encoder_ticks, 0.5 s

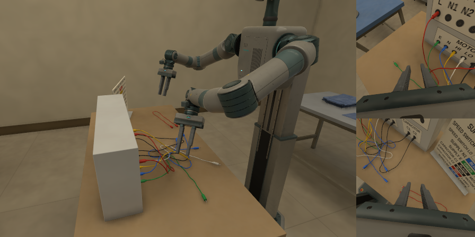R joints 9 67 -6 126 71 -86 7, 492 -419 245, 30 17 -94, 49 -87 0, 34. L joints 74 25 -105 115 47 -106 146, 555 177 154, 37 45 -81, 78 -63 1, 34. Torso joints 905. Base. Camera 826 901 646, -30 -87 -40, -95 32 1
2153,2807,1976,3481,2851,1072,2126,34,2895,2329,848,3361,2585,838,3706,34,905,0,0,2048

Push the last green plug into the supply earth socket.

2153,2808,1976,3480,2851,1072,2125,34,2823,2410,881,3314,2633,815,3873,34,905,0,0,2048
